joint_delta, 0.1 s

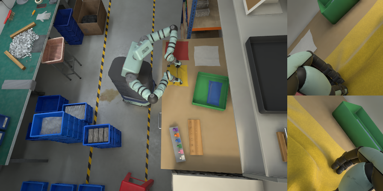R joints 116 62 -89 122 83 -80 107, 550 -81 13, 0 0 -100, 98 19 0, 47, tips 13 10 105, 18 70 105, 4 70 105. L joints 114 60 -85 128 95 -107 141, 519 101 13, 0 0 -100, -98 -19 0, 0, tips 14 -29 104, 17 -40 104, 4 -34 104. Torso joints 93. Base. Camera 624 -836 1592, -22 32 -92, 95 27 -13

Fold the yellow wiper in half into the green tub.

R498499499500496501501502t500498500i500499500m500498500 L499499499500500500500500t503469484i498518490m501507494 B500500500
